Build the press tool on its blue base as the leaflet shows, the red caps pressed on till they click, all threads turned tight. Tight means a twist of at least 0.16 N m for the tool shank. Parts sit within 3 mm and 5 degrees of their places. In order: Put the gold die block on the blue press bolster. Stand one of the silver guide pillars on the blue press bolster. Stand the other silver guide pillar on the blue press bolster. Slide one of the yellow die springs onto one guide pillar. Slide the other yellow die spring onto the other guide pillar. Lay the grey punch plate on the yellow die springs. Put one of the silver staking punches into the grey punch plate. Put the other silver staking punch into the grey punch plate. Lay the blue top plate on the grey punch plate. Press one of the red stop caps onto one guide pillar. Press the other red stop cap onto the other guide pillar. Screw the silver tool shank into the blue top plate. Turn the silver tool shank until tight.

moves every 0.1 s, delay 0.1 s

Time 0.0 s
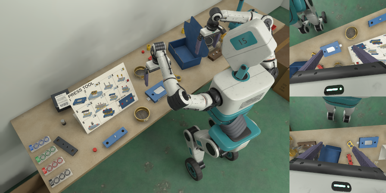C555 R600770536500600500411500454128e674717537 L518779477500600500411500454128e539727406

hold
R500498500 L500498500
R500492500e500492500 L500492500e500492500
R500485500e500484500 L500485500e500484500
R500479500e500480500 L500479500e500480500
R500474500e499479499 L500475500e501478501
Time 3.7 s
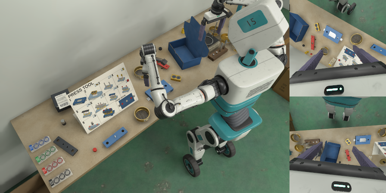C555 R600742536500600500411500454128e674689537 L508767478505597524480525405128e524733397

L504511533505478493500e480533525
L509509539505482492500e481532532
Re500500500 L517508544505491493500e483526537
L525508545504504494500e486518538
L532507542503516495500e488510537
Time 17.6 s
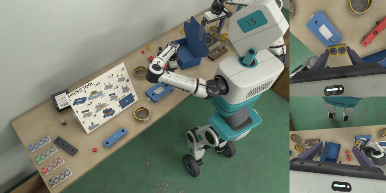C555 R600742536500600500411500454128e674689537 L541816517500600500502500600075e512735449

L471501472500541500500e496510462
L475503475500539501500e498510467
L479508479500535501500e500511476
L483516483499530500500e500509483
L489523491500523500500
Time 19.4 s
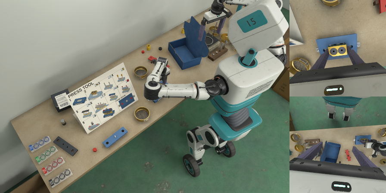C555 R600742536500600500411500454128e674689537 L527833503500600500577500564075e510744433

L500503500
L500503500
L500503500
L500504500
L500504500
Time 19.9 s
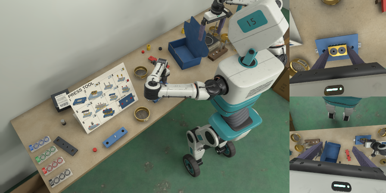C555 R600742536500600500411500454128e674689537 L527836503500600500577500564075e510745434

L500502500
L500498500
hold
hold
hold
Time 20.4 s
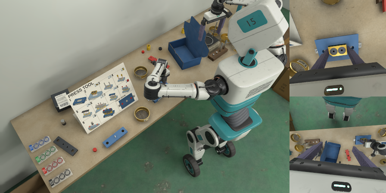C555 R600742536500600500411500454128e673689537 L527837503500600500577500564075e510745434

hold
hold
L500500500500500500511
hold
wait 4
L500488499500499500500
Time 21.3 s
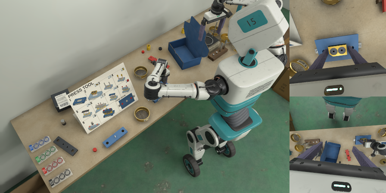C555 R600742536500600500411500454128e673689537 L527836504500600500577500564086e510745434

L499478498500497500500
L498480498500488500500
L498487498500479500500
L497488497500471500500
L496485496500466500500
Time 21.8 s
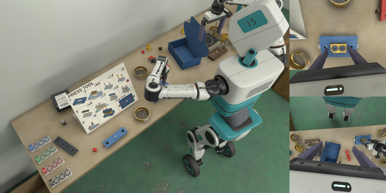C555 R600742536500600500411500454128e673689537 L526828503500600501564500577086e510744431

L495483496500463500500
L495482496500461499500e502495494
L495481495500460499500e502493494
L495481495500460500500e501498492
L495482495499460500500e501498495
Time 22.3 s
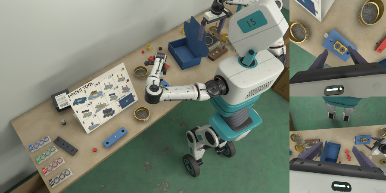C555 R600742536500600500411500454128e673689537 L523819500500600501497499600086e511742426

L494482495499460499500e501499494
L494481496500460499500e501499494
L495482495500461500500e501498495
L496483495500464500500e502496496
L496485496499468500500e501497497
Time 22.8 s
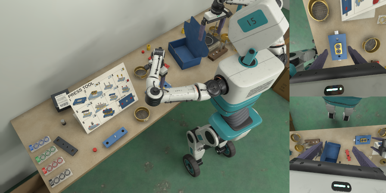C555 R600742536500600500411500454128e674689537 L520807497500600501424499565086e512741422

L496487497499473500500
L497490497500478499500
L498495498500487500500
hold
L500500501
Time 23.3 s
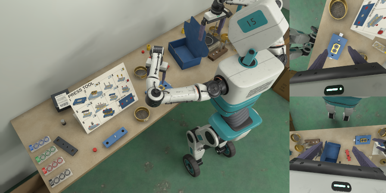C555 R600742536500600500411500454128e673689537 L518802496499600500405499530086e512741421

hold
B500500501
B497500508
B493500521
L500500498 B488500537
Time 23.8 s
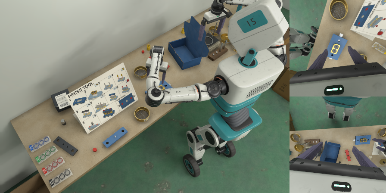C555 R599742535500600500412500453128e672689537 L518802493499600500404499529086e514741416

B484499550
R499500498 L500500498 B480499560
B478499566
B477499569
B478498568
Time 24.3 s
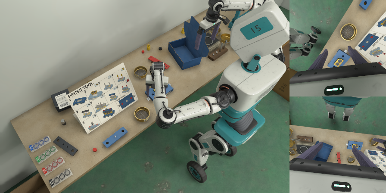C555 R589742516500600500423500437128e661689533 L518802460499600500401499510086e527741386

B479498564
B482499556
B485499545
B490500532
R500500502 B495500517
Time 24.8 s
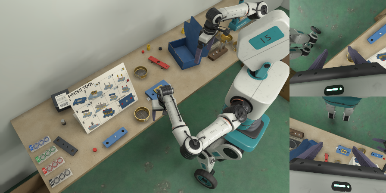C555 R583742492500600500439500421128e649689525 L527802422499600500401499487086e553741351

L499500502
hold
hold
hold
hold
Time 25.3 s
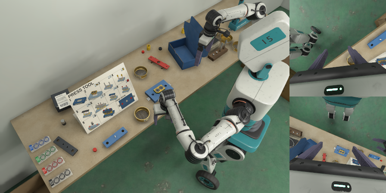C555 R582742490500600500441500419128e648689524 L528802418499600500401499485086e556741348

hold
hold
R507506511500502500496
R515512522500504500490
R521516532500506500500
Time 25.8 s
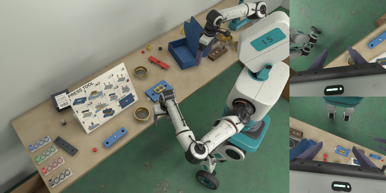C555 R585744493500600500440500420128e649689526 L528802417499600500401499485086e556741348

R525519538500507500484e530504531
R527521540500507500500e533506530
R527521540500507500493e533509529
R527521541500508499500e532511527
R527521541500508499494e532513525
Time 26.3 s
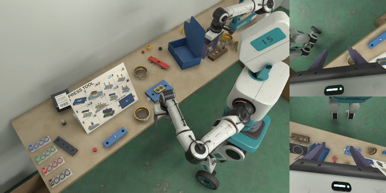C555 R599755514499600500430499429105e666693543 L528802418499600500401499485086e556741348

R527521540500507500500e533516523
R527520540501507500494e533518521
R527520541501508499500e532519519
R527521541500508499493e532521517
R527521541500507499500e532523515
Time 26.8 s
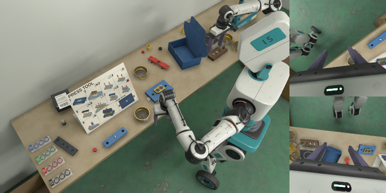C555 R614767536499600499420499440086e685702556 L528802418499600500401499485086e556741348

R527521541501507499494
R527521540501508500500e529532515
R527521540501508500494e529534513
R527521541501508499500e527529507
R527521541501507499493
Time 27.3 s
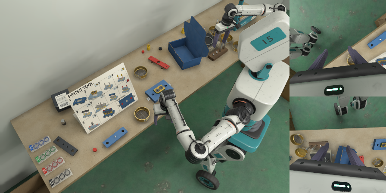C555 R629779559499600499412499453074e703719564 L528802418499600500401499485086e556741348

R527521541501507499500
R527521541501508500494
R527521541500508500500
R527521541500507499493
R527521541501507499500
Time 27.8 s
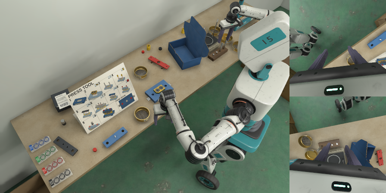C555 R644791582499600499406499466054e716734565 L528802418499600500401499485086e556741348

R527521541501508499494
R527521541501508500500
R526522540501507500496
R523522536501506500500
R518522529501505499500
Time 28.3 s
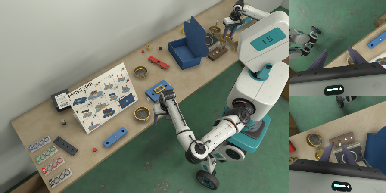C555 R661804605500600499402499481045e722744563 L528802418499600500401499485086e556741348

R510519517501503500500
R502515506
R500510501
R499505500
hold
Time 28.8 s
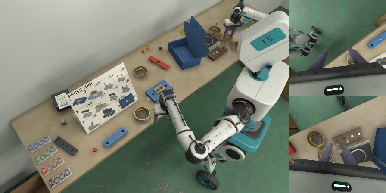C555 R663811610500600499401500483045e722745563 L528802418499600500401499485086e556741348

hold
R500500500
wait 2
R500508502501501499490
R500516504e498505501 Le499500500
R500521503
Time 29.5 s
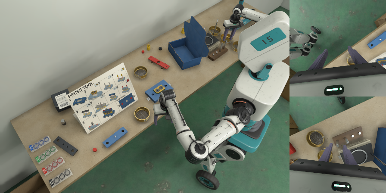C555 R663814610500600500401500484045e722746563 L528802417499600500401499485086e556741348

R501523501
R500519500
R500515500
R500508500
R500502500
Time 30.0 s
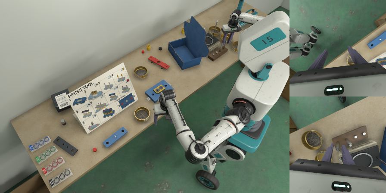C555 R663824611501600500401501484035e721748564 L528802418499600500401499485086e556741348

hold
R500500500500500500466
hold
hold
hold
hold
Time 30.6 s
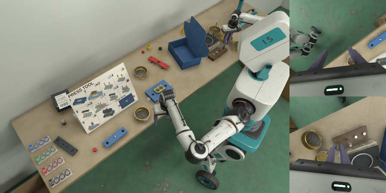C555 R663824611501600500401501484016e721748564 L528802418499600500401499485086e556741348

hold
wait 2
R500486500
R500471500
R500458500
R499451499
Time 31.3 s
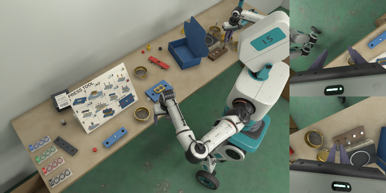C555 R664816611500600500401501484016e722747564 L528802418499600500401499485086e556741348

R497449494
R493452486
R486464472
R481477461
R478488455
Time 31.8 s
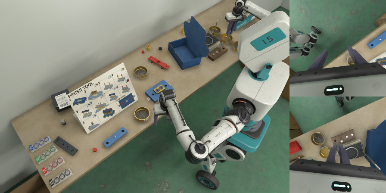C555 R658791599501600501401501484016e721744564 L528802418499600500401499485086e556741348

R477496452
R476500451e496493501
R476500451e493488502
R475499452e488488504
R474500452e482488506
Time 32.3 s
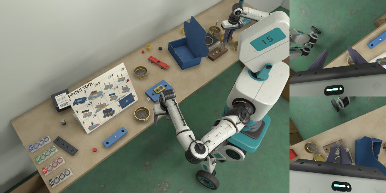C555 R645790573501600502401501484016e717739565 L528802418499600500401499485086e556741348

R472502453e479483506
R469502455
R466502458499500501500
R463502460
R460503462
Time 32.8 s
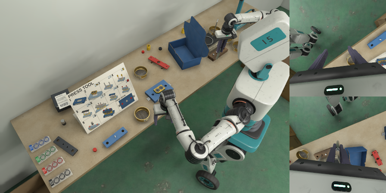C555 R630791552501600501401501484016e704731568 L528802418499600500401499485086e556741348

R456504466e450479498
R454504470e448482494
R453504473e448486491
R451505476
R449506480
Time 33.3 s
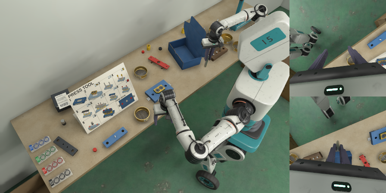C555 R606793535501600501401501484016e676721566 L528802418499600500401499485086e556741348

R447506482
R447506483
R447506484
R447506484e456504474
R448506484e457506470
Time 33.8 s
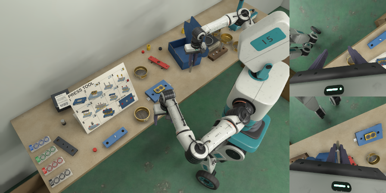C555 R577796525501600500401502484016e648721556 L528802418499600500401499485086e556741348

R448506484e459511468
R447506484e460515464
R448507485e460517458
R453510486
R459513488
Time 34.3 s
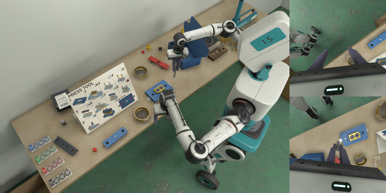C555 R548800516502600500401502484016e620730531 L528802418499600500401499485086e556741348

R469520492
R482532496
R492536499
R497527501
R499515501
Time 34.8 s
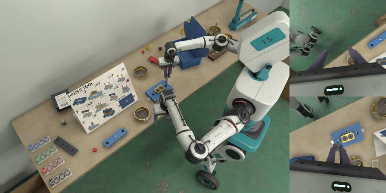C555 R539814513501600500401501484016e613741521 L528802418499600500401499485086e556741348

R500507500
R500503500
R500501501
R500500500
hold
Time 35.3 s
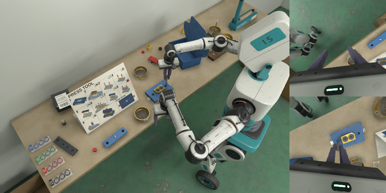C555 R539817513500600500401500484016e613743521 L528802418499600500401499485086e556741348

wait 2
R500500500
R500501500
R500503501
R500503501500499501500
R500503500
R500503500
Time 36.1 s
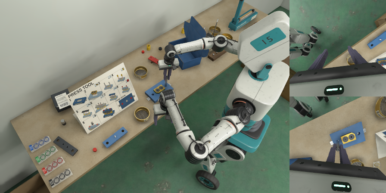C555 R539818513499600500401499483016e613743522 L528802418499600500401499485086e556741348

R501504500
R500504500
R500505501
R500505500
R500505500
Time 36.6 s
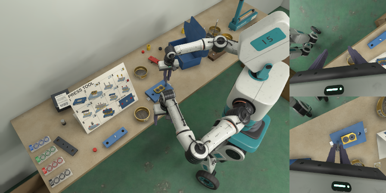C555 R539821514499600500401500483016e613745522 L528802418499600500401499485086e556741348

R500504500
R500504500
R500504500
R500505500
R500505500
